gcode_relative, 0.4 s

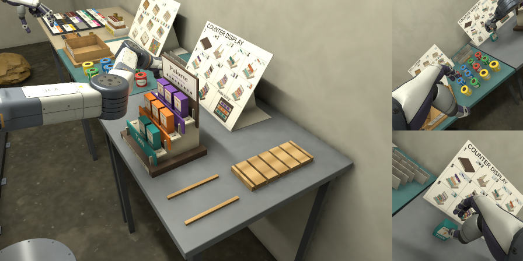R 772 -49 97, 30 -6 -95, 93 -19 31, 35, tips 15 22 124, 24 72 125, 7 72 125, -10 40 66, -21 39 60. L 483 395 273, 16 -7 -98, -91 37 -18, 76, tips 15 -1 125, 24 -92 125, 6 -92 125, -10 -40 66, -21 -39 59. Base. Camera 91 -929 664, 55 59 -59, 73 -68 0

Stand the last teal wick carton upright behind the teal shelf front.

T1 G91 G1 X2.2 Y0.8 Z-3.0 A0.0 B0.0 C0.0 S35.5
T2 G91 G1 X0.0 Y0.0 Z0.0 A0.0 B0.0 C0.0 S75.9
